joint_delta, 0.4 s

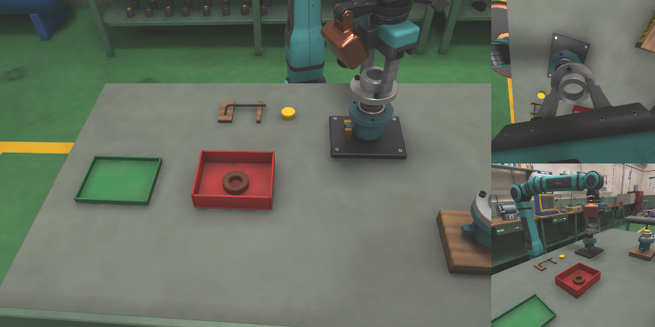R joints -19 -13 104 -1 89 76, 499 146 177, 0 -1 -100, 85 53 0, 52. Camera 1178 55 662, -67 -16 -73, -16 98 -7

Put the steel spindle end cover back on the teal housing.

R487479526504495495490
